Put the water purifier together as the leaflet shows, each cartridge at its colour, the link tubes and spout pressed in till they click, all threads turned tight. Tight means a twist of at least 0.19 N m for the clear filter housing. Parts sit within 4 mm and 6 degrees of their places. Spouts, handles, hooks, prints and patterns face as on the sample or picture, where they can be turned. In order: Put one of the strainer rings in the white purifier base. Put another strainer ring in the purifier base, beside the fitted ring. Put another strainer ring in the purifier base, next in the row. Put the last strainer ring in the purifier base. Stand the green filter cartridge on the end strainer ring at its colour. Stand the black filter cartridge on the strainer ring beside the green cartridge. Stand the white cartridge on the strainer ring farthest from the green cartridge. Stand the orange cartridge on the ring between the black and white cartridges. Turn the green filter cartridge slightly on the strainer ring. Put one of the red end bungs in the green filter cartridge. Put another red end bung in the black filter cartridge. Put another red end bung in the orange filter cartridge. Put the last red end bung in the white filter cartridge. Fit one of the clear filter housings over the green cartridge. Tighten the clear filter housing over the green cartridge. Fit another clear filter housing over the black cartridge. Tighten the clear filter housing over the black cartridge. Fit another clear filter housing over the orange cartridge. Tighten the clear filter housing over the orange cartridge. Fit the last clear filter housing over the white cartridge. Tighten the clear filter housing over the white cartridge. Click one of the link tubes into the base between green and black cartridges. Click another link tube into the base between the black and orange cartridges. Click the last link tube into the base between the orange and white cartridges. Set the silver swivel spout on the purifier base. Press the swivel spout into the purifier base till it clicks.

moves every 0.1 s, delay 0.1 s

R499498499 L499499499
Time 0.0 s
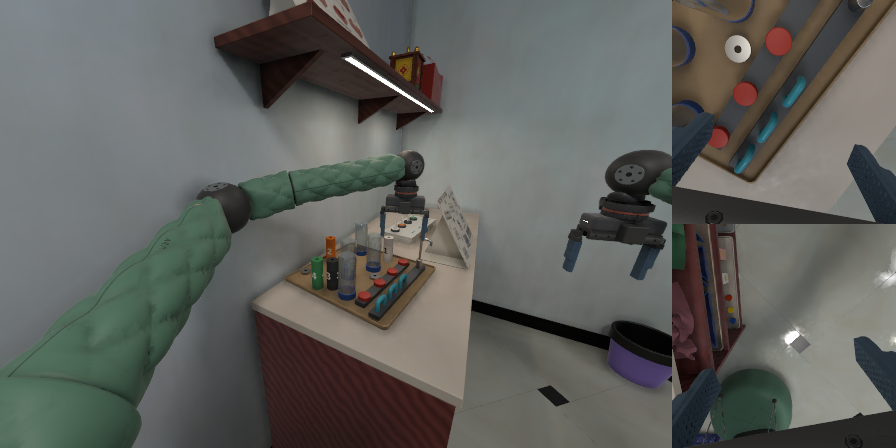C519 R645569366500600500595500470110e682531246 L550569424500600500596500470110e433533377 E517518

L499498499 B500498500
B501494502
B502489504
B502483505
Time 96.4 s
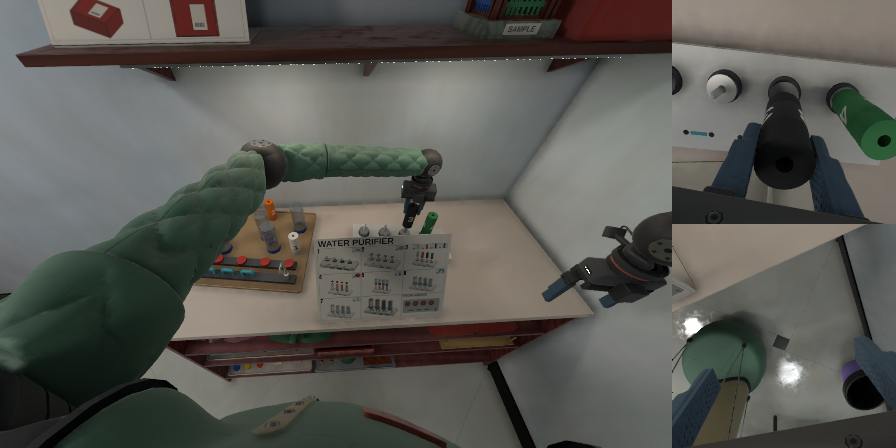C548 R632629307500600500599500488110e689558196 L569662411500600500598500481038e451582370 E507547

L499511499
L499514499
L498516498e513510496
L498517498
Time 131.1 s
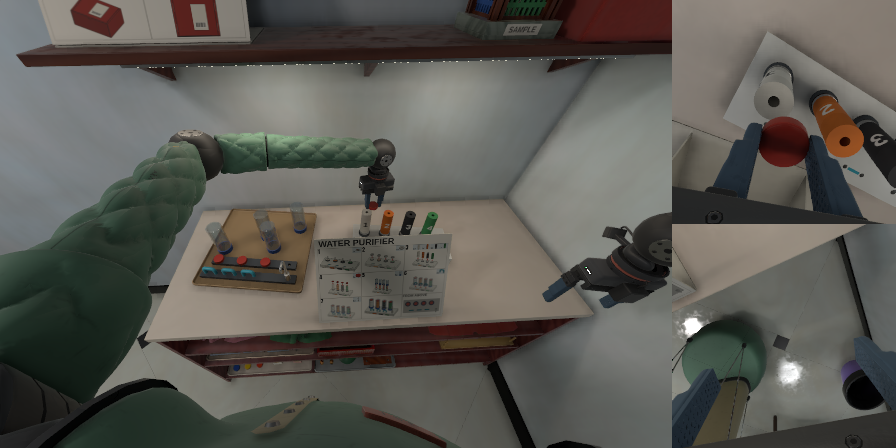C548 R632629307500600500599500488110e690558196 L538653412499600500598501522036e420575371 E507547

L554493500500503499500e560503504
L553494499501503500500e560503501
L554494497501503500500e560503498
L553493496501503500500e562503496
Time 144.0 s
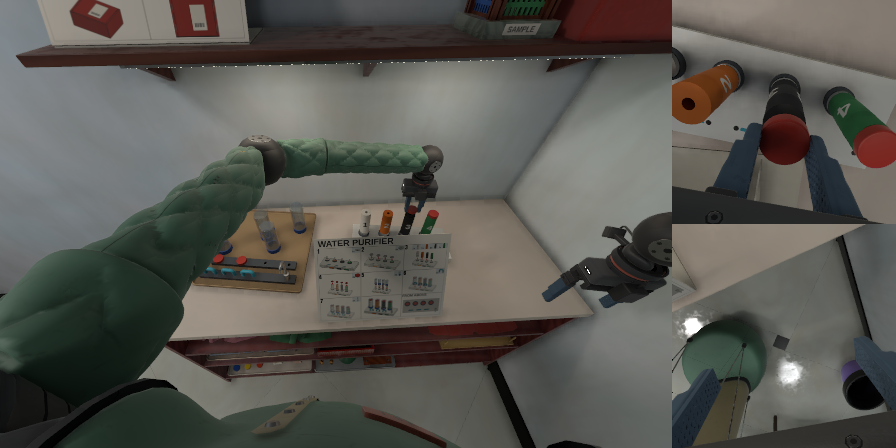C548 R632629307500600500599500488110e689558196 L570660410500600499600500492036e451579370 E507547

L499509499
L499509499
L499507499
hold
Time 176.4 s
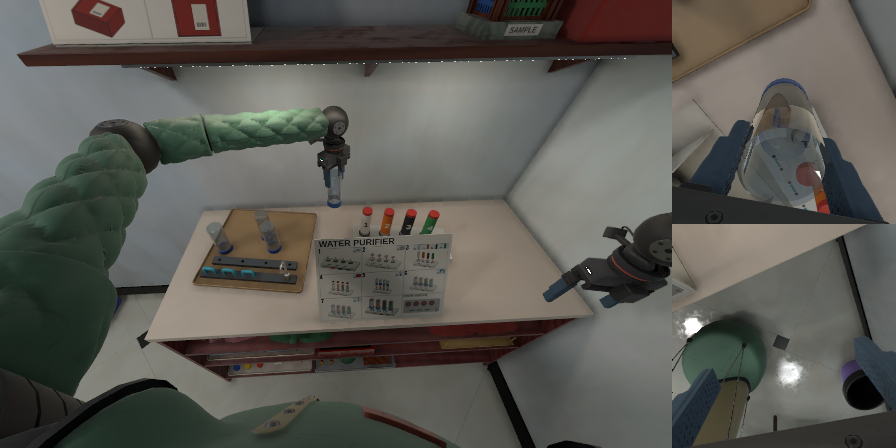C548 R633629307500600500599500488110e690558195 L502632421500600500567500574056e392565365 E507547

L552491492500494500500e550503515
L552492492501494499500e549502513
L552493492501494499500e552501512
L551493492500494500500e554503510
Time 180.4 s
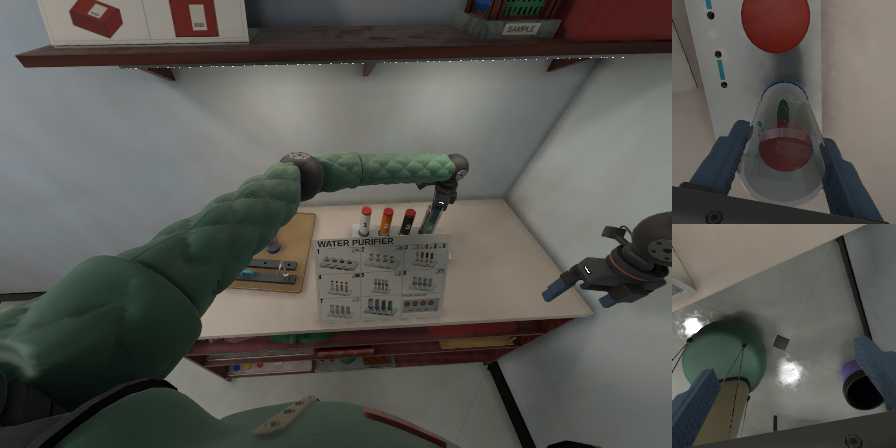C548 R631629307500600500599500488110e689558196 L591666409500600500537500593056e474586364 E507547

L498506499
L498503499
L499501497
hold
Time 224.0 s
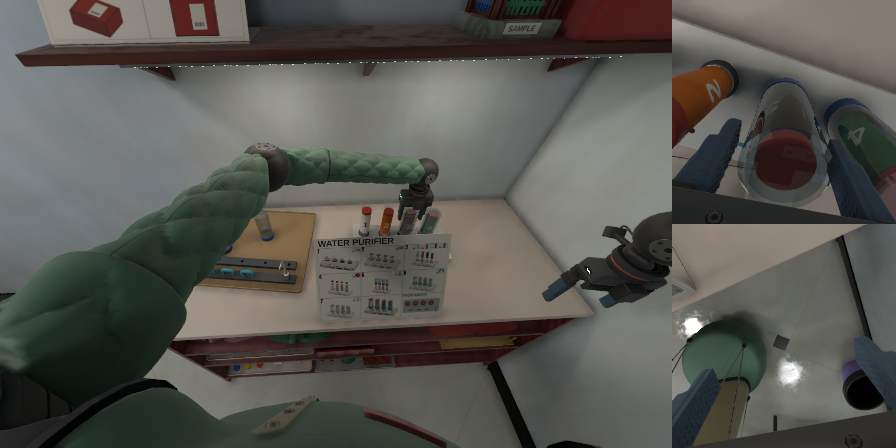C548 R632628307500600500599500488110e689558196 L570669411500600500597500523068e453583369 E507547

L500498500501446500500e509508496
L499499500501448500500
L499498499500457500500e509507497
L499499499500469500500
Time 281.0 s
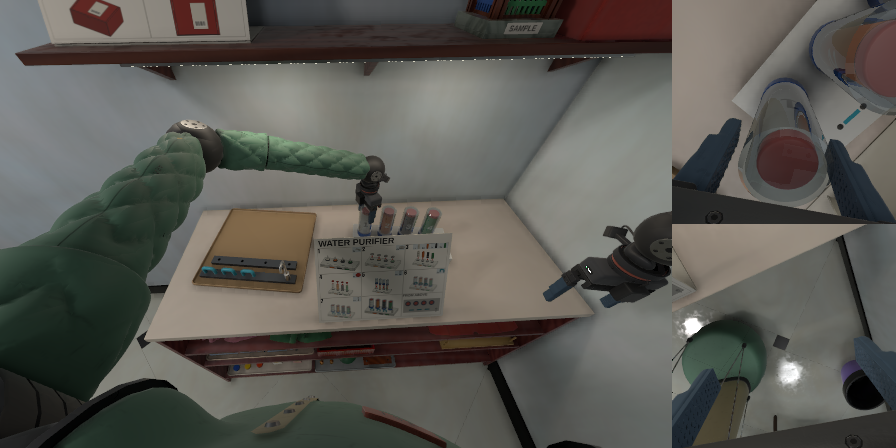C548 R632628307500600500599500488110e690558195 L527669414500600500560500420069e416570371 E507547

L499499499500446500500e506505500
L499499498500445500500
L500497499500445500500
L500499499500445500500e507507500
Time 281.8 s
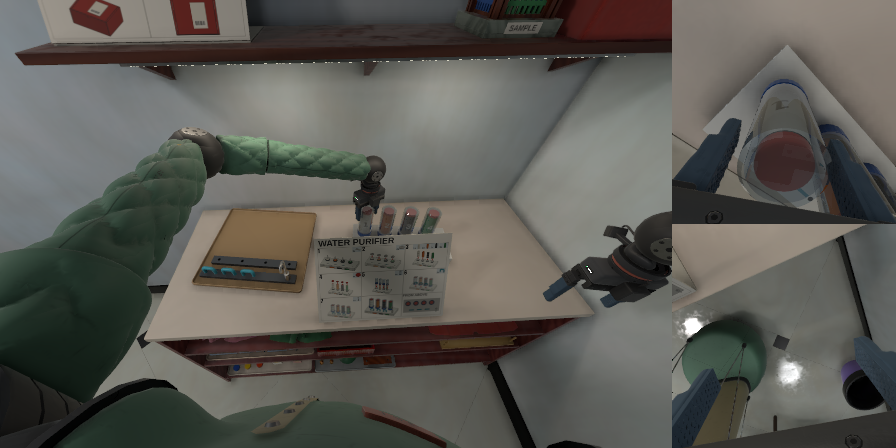C548 R632628307500600500599500488110e690558195 L528669414500600500576500565069e415574370 E507547

L500498499500455500500
L499499499500468499500e506507500
L499498500500483500500
hold
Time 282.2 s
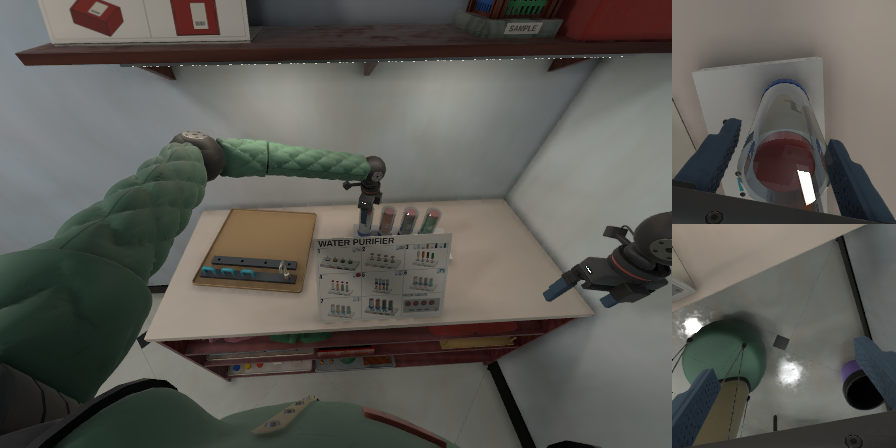C548 R632628307500600500599500488110e690558195 L528669414500600500535500594069e415575370 E507547

hold
L498499499
hold
hold
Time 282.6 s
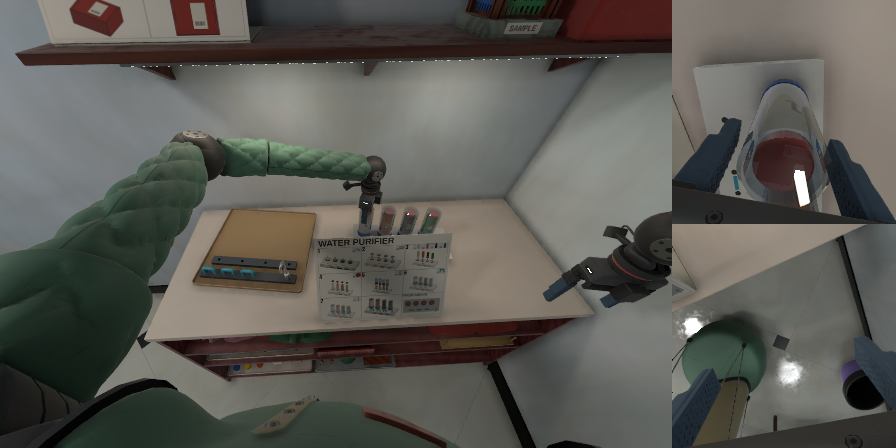C548 R632628307500600500599500488110e690558195 L528669414500600500535501594069e415575370 E507547

hold
L499499499
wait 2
L498498499501500499473
hold
L499499499500500500500
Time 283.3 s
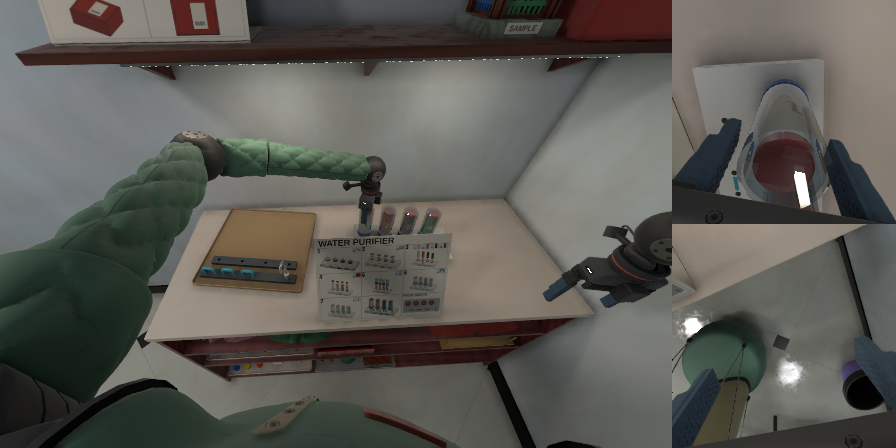C548 R632628307500600500599500488110e690558195 L528669414500600500535500594069e414575370 E507547

hold
L499499498
L499499498500507500500
L499499498500519500500
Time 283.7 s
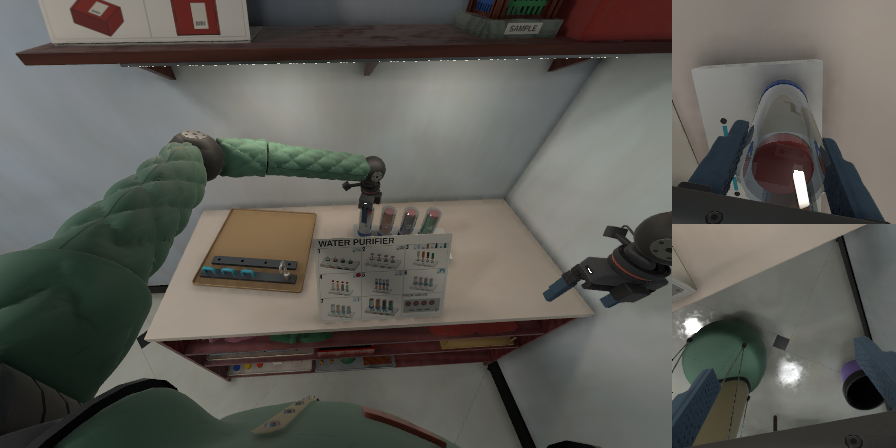C548 R632628307500600500599500488110e690558195 L528669414500600500536500593057e415575370 E507547

L499499498500533500500e510500502
L499499497500545500500
L498499497500552500500e509498502
L498499497500553500500
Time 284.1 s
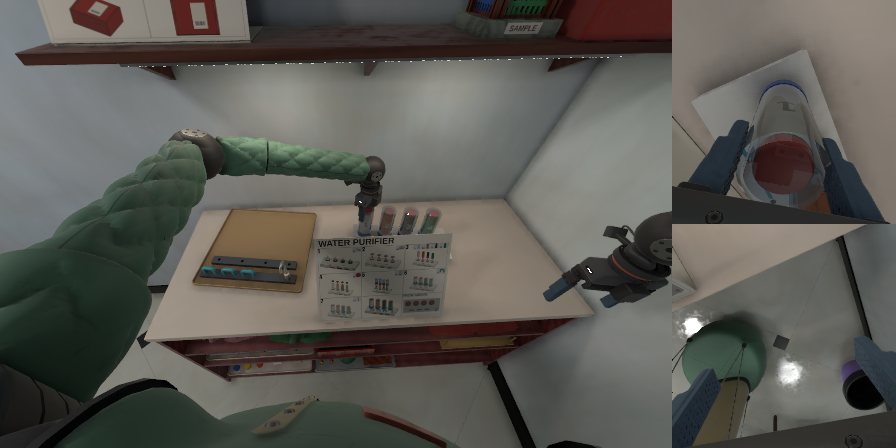C548 R632628307500600500599500488110e690558195 L528669414500600500579500562057e415573370 E507547

L498500497500552500500e510500502
L498500497500553500500
L497500497500554500500e509498502
L497500497500553500500
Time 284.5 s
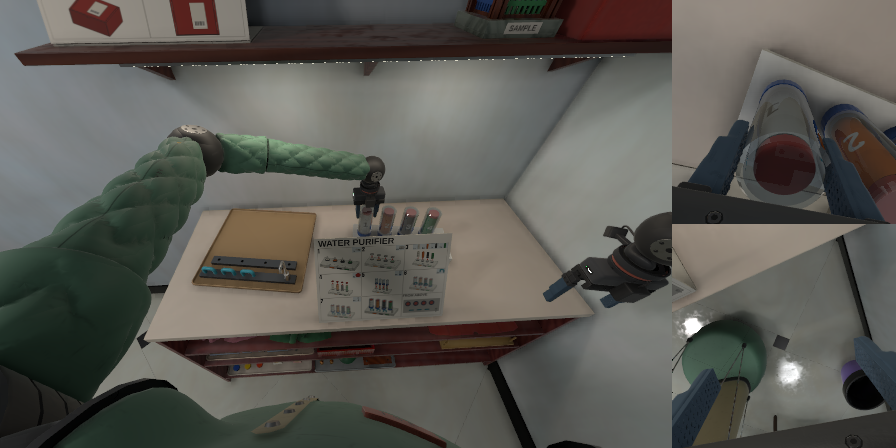C548 R632628307500600500599500488110e690558195 L528669414500600500599500489057e415571370 E507547

L497500497500553500500
L496500498500553500500e508501501
L496500498500553500500e510499502
L496500498500554500500e507499501
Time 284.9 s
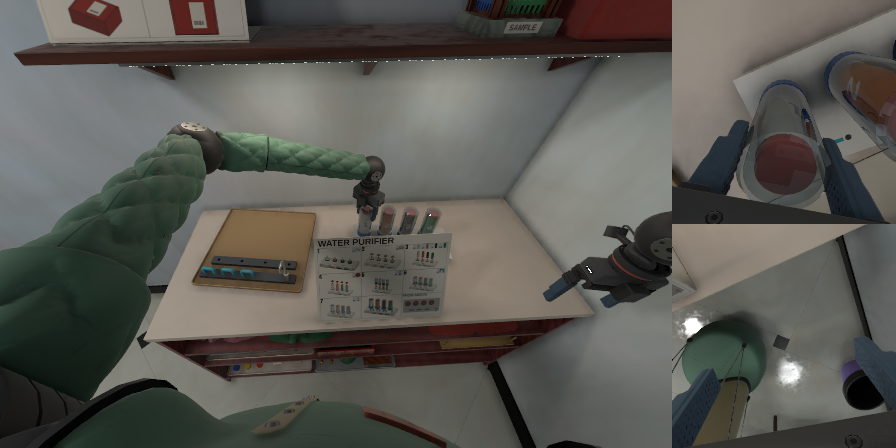C548 R632628307500600500599500488110e690558195 L528670414500600500562500422057e416570371 E507547

L496500498500553500500e507501501
L496501499500553500500e508501501
L496501499500552500500
L496501500500554500500
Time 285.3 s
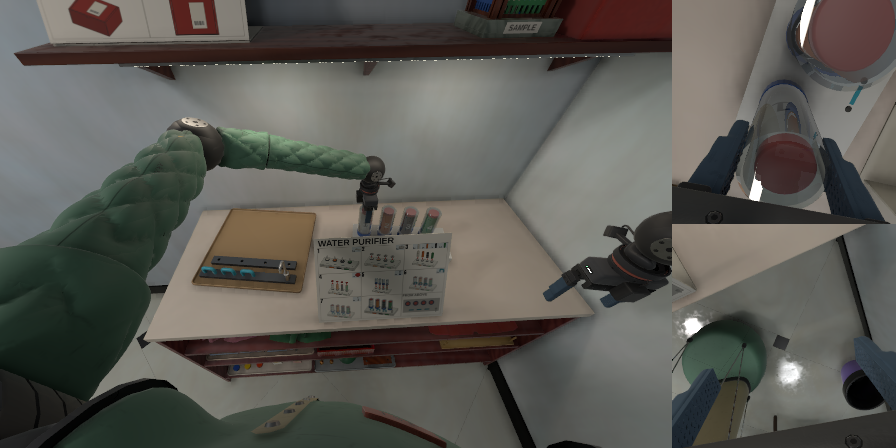C548 R632628307500600500599500488110e690558196 L528669414500600500489500401057e416568371 E507547

L496501500500554500500e506503500
L496501500500552500500e508500501
L496501500500548500500e508501501
L497501500500541500500e508503501
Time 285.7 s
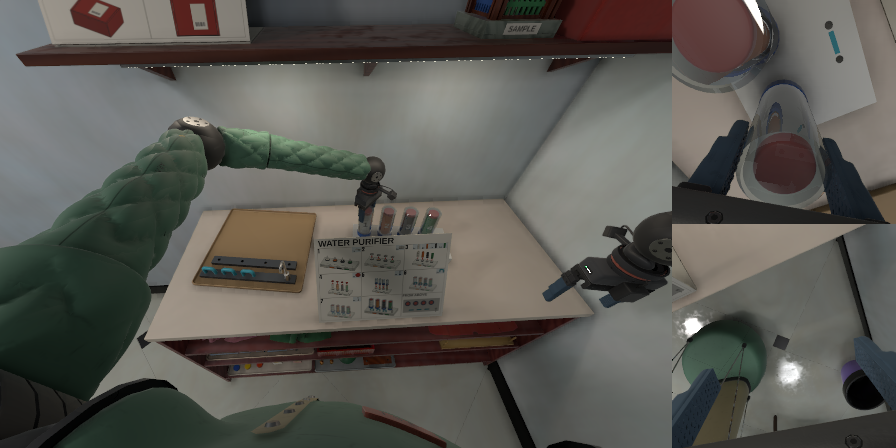C548 R632628307500600500599500488110e690558196 L528670415500600500422500437057e417568372 E507547

L497501501500533500500
L497501501500525500500
L497501501500517500500
hold
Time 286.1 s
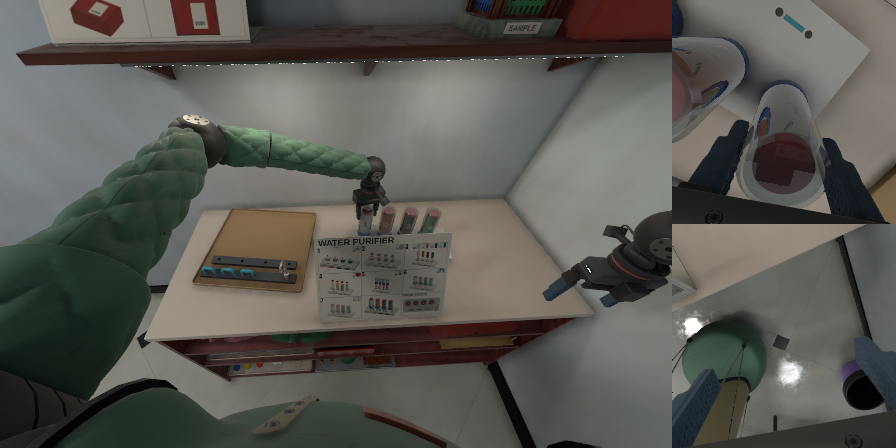C548 R632628308500600500599500488110e690558196 L528670415500600500403500477057e417567372 E507547

hold
L497501501500501500515
L497500501
L497499501
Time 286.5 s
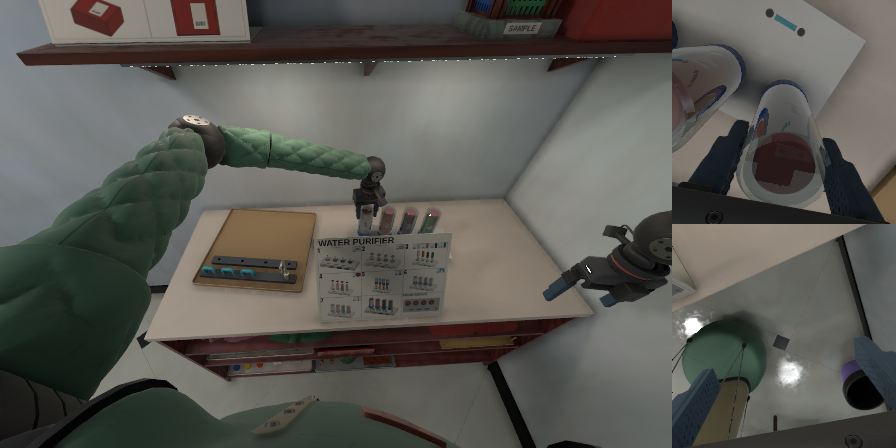C548 R632628308500600500599500488110e690558196 L528670415500600500402500480067e417568372 E507547

hold
L499497498
hold
hold
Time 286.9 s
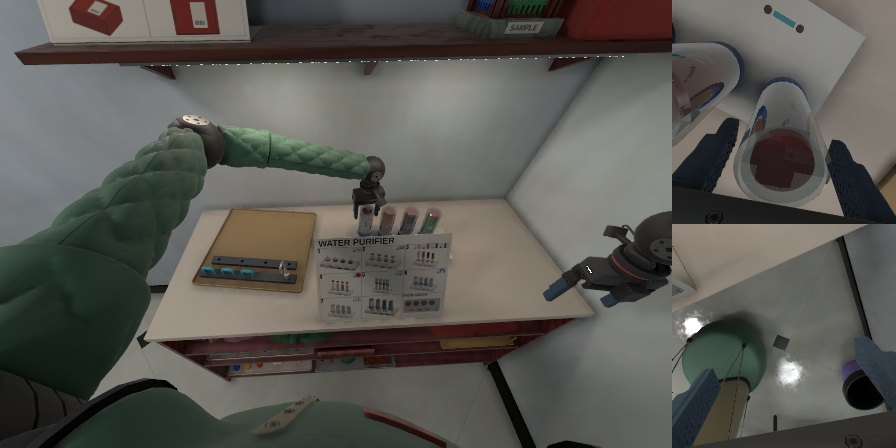C548 R632628307500600500599500488110e690558195 L527670414500600500402500481072e417567371 E507547

hold
hold
L499485499
L498470499500497500500e500486501
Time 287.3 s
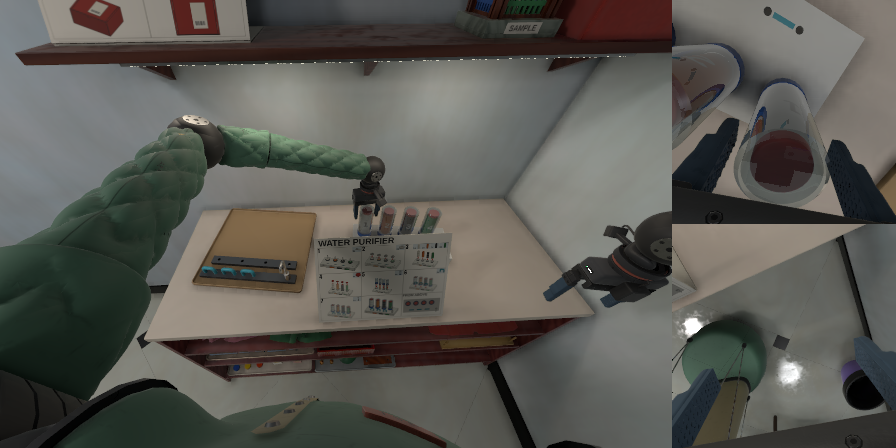C548 R632628307500600500599500488110e690558196 L527669415500600500402499481072e417566371 E507547

L496464499500490500500e498482501
L494467497500484500500e496486500
L490472496500481500500e495489500
L486476496500481500500e492489499
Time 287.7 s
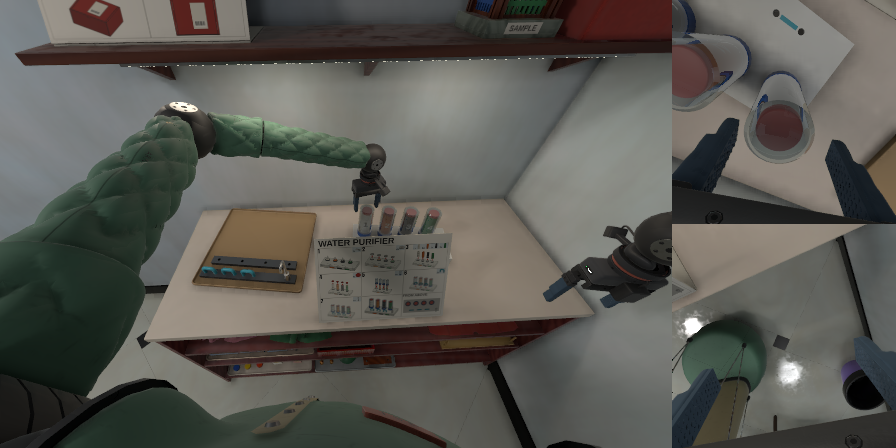C548 R632628307500600500599500488110e690558195 L526656414500600500407500464072e412558371 E507547

L482482496500481500500
L480486496500481500500
L477492495500480500500
L476494494500481500500
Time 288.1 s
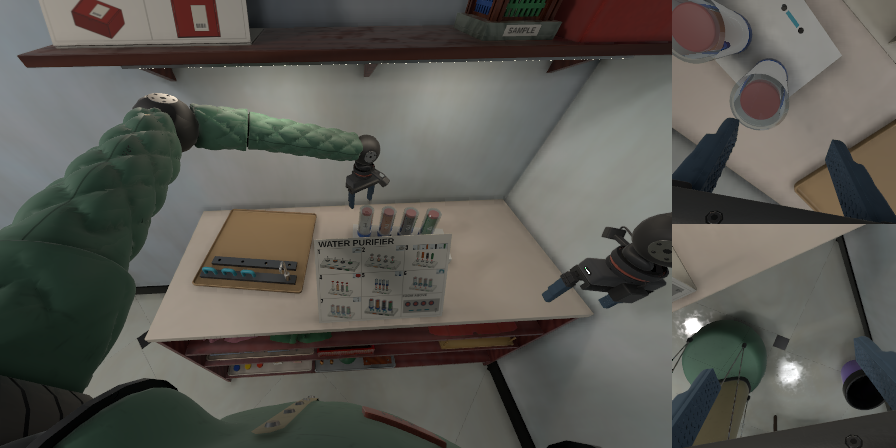C548 R632629307500600500599500488110e690558196 L518650413500600500421500439072e404556369 E507547

Re502499506 L474497493500481500500e483499496
L472500493500481500500e483501495
Re501502507 L470503492500481500500e480503494
L467506492500481500500e477503492
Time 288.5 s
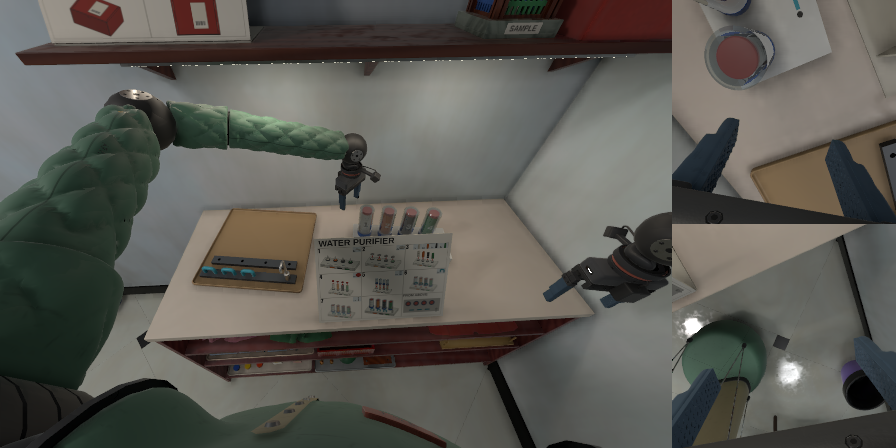C548 R633628307500600500599500488110e690558196 L507649410500600500442500419072e393554366 E507547

L464509491500481500500e476506491
L465508490500481500500e476507490
L464509489499481500500e475506489
L463510488499481500500e475507488
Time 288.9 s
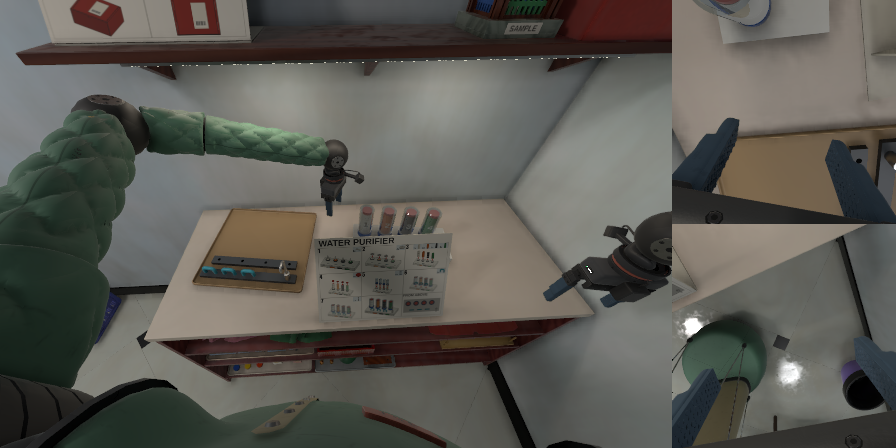C548 R633629307500600500599500488110e690559195 L493653406500600500467500405072e380556361 E507547

L462510487500481500500e472505486
L462509486500481500500
L462510485500481500500
L463509484500481500500
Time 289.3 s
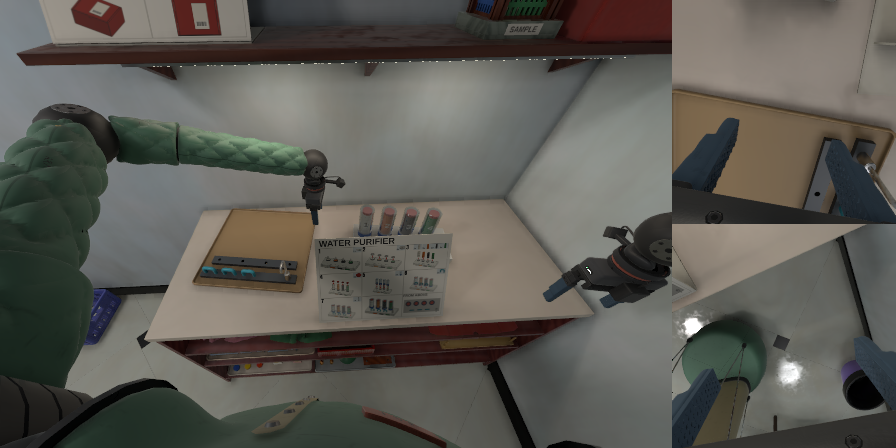C548 R633628307500600500599500488110e690559195 L477657401500600500496500400072e366557353 E507547

L464510483500481500500
L466510483500481500500e478506484
L468509484500480500500e480503485
L470508485500480500500
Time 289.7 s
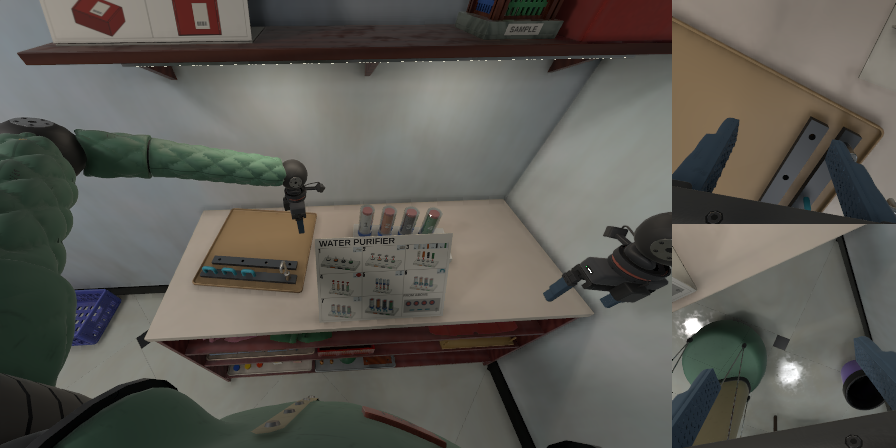C548 R633628308500600500599500488110e691559196 L463662395500600500525500403072e354559345 E507547

L471508485500481500500
L471508484500481500500
L470508483500481500500
L471508482499481500500
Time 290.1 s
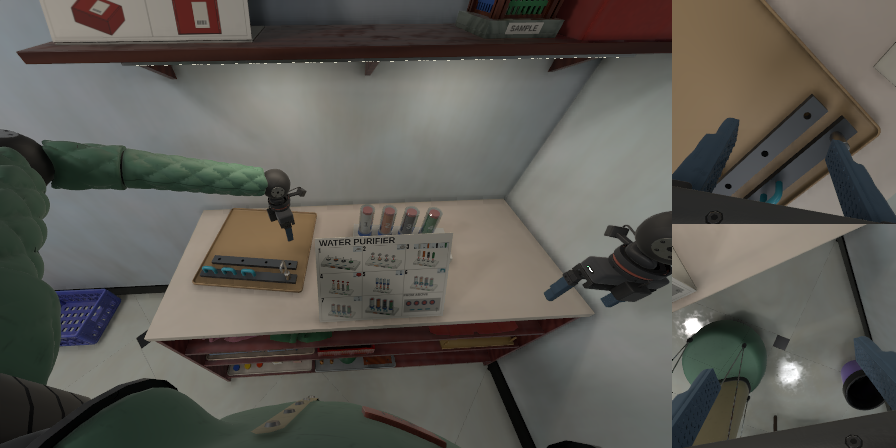C548 R633628308500600500599500488110e691559196 L451665388500600501551500414072e344561336 E507547

L470509482499481500500e481503481
L471509482500481500500e482501481
L470509481500481500500
L470509480500481500500
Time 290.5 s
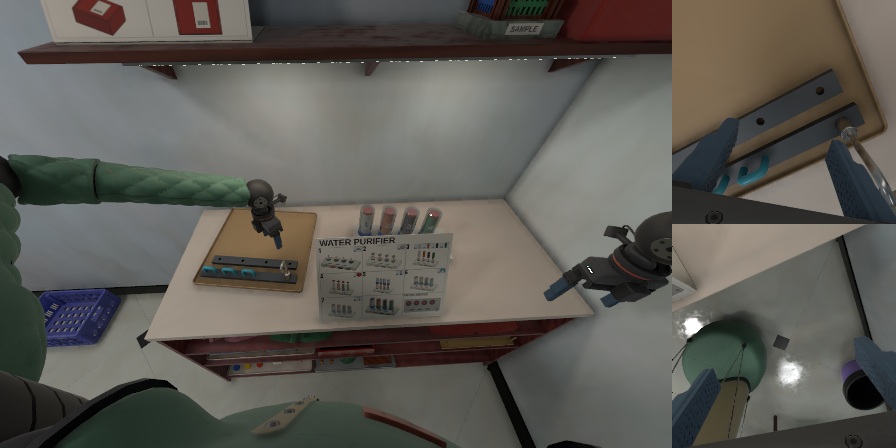C548 R633628308500600500599500488110e691558196 L438670381500600500574500433072e335562326 E507547

L470509479500481500500
L470509479500481500500
L472510480500481500500
L473512482500480500500
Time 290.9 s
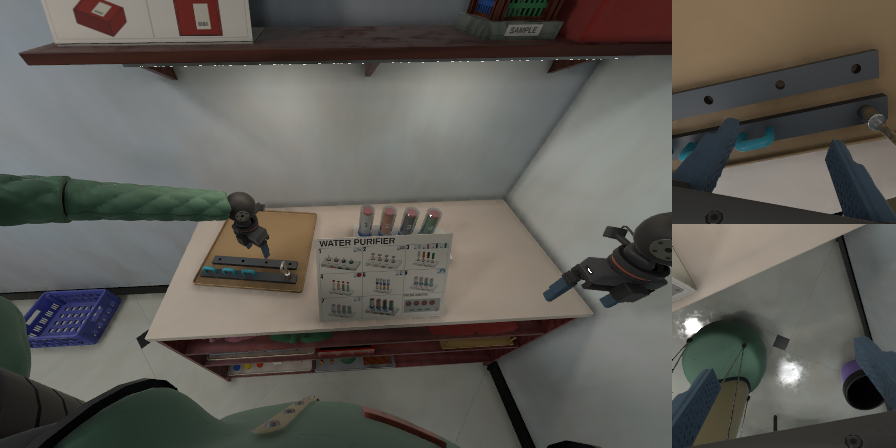C548 R634628308500600500599500488110e691559196 L426675373500600500590500456072e326564314 E507547

L477514484500481500500
L481518486500482500500e494504490
L487519490500484500500
L493517495500488500500
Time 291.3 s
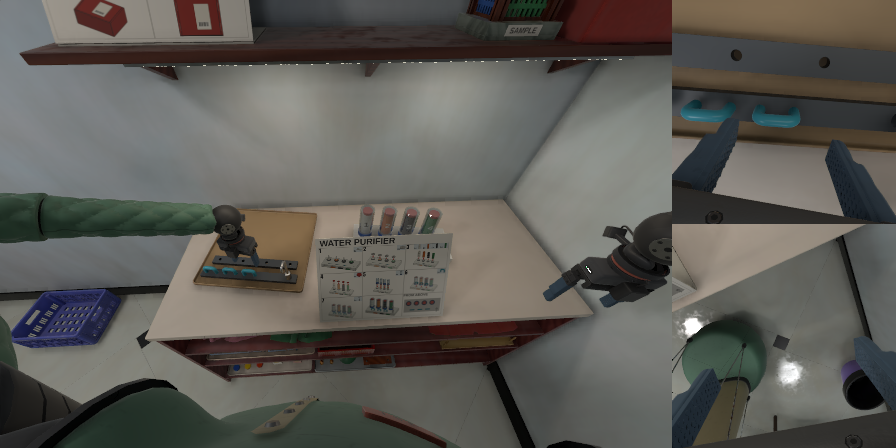C548 R634628308500600500599500488110e691559197 L417682367500600500599500483072e323566308 E507547

L496511497500493500500
hold
hold
hold
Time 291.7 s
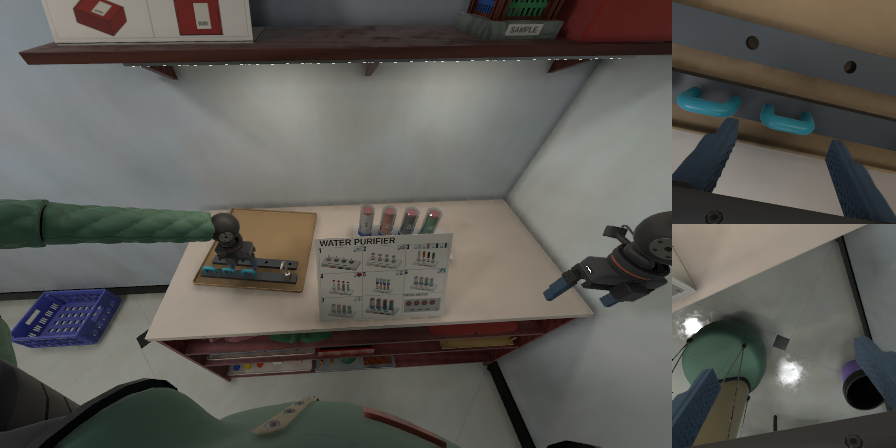C548 R634628308500600500599500488110e691559196 L416686366500600500600500492072e323567308 E507547

hold
hold
L501499500
hold
hold
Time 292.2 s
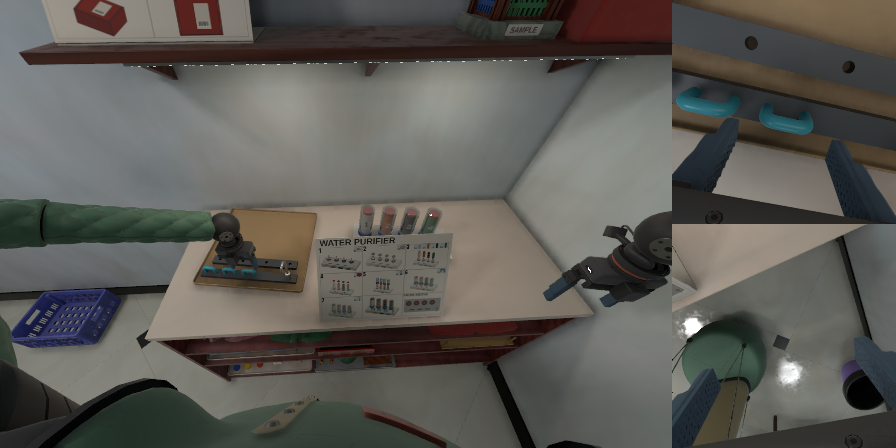C548 R634628308500600500599500488110e691559197 L416686366500600500600500492072e323567308 E507547

hold
L500508499500500500490
L501516499
L501520499
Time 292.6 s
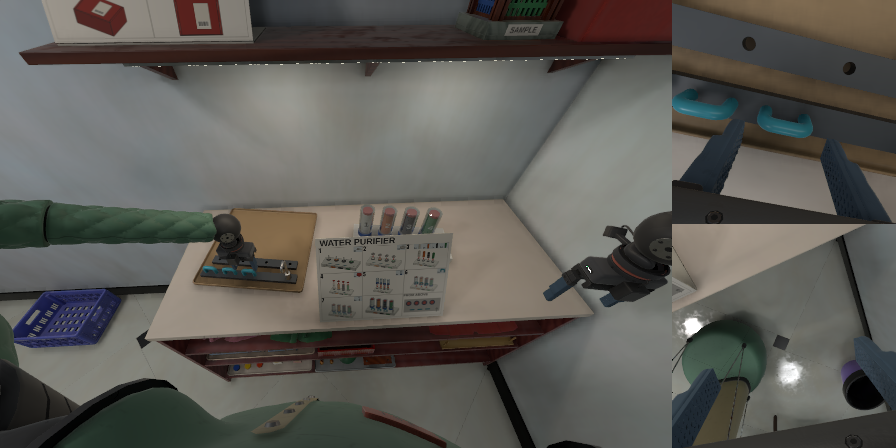C548 R634628308500600500599500488110e691559197 L416689366500600500600500492062e324569310 E507547

L500520499
L499518500
L499512499
L499506499
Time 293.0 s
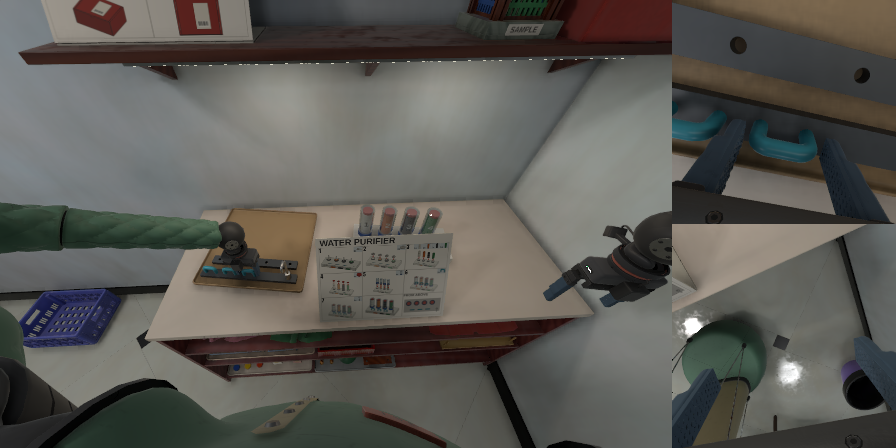C548 R634628308500600500599500488110e691559196 L417697366500600500600500492062e326572312 E507547

hold
hold
hold
L500499499500500500477
Le504499506
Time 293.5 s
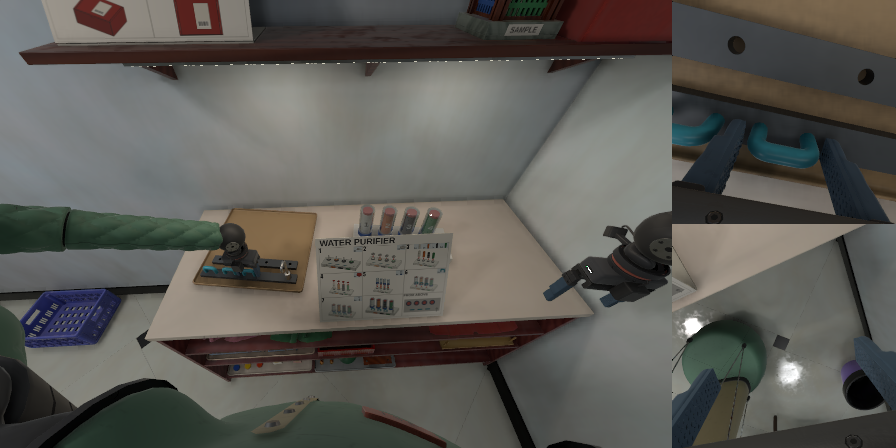C548 R634628308500600500599500488110e691559196 L416698366500600500600500492062e326573312 E507547

hold
L499499499
hold
hold
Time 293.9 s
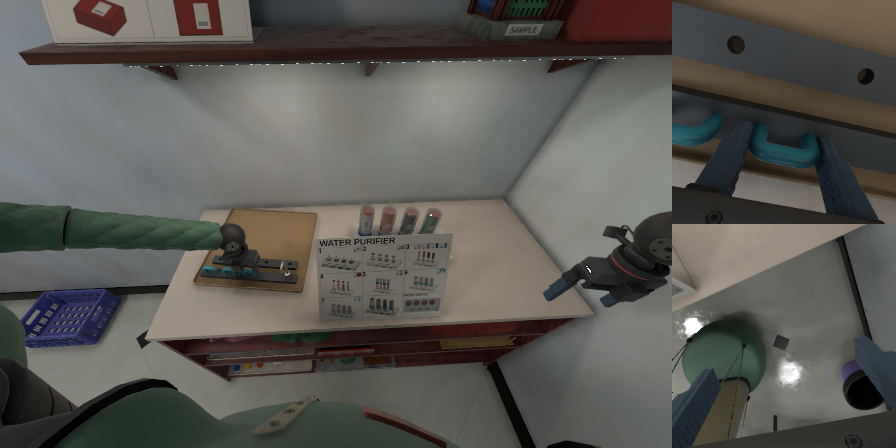C548 R634628308500600500599500488110e691559196 L416698366500600500600500492051e326572312 E507547

L499490499
L500479500
L503467501500498500500
L508457501500497500500e498487499
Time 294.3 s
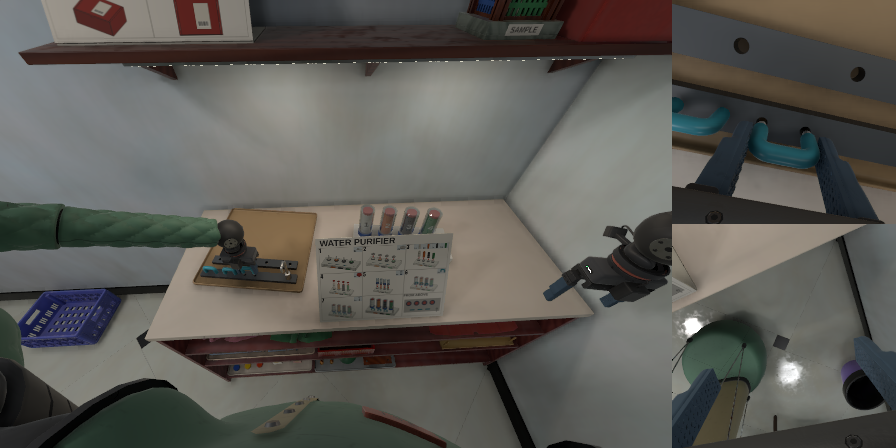C548 R634628308500600500599500488110e691559196 L417690366500600500600500493051e325569310 E507547

L517454504500496500500e503486507
L527454508500495500500e509488516
L535463511500495500500e517494526
L542469514500495500500e523498533
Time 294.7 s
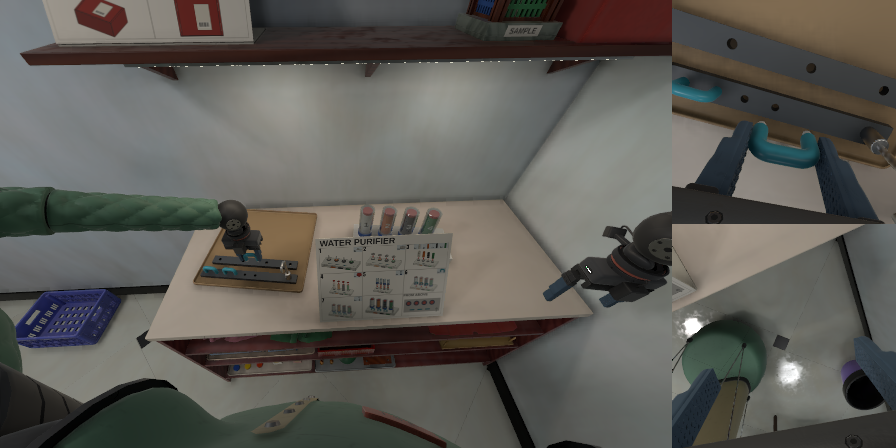C548 R634628308500600500599500488110e691559197 L428671370500600500600500500051e327564315 E507547

L547477515499495500500e528498539
L548482515500495500500e533500541
L548486515500495500500e536501541
L550489515500496499500
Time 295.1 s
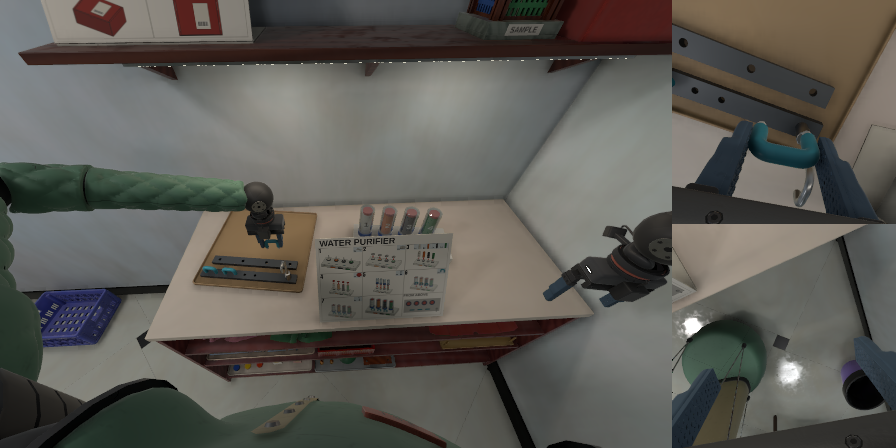C548 R633628308500600500599500488110e691559196 L448663376499600500600501508051e339563331 E507547

L551491515500496499500
L550492513501496500500
L552492512500496500500e546503537
L551492511500496499500e547502534
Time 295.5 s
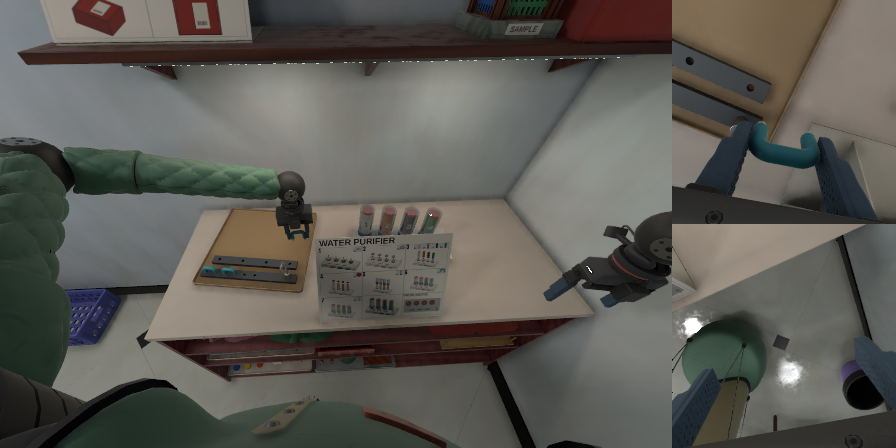C548 R633628308500600500599500488110e691559196 L471660383500600499599501514051e357565346 E507547

L552491510500497499500e547504531
L551492509501497500500e546505528
L552492508501496500500e551503528
L552491507500496500500
